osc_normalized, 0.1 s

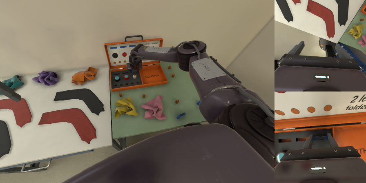R 714 -284 39, 49 -13 -86, -26 -97 0, 49. L 428 281 377, 0 0 -100, 2 -100 0, 110. Base. Head -26 54. Camera 121 -31 641, 52 -25 -81, -43 -90 0

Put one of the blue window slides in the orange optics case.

[0.000, 0.000, 0.000, 0.000, 0.000, 0.000, -0.17, 0.000, 0.000, 0.000, 0.000, 0.000, 0.000, -1.00, 0.000, 0.000, 0.000, 0.000, 0.000]
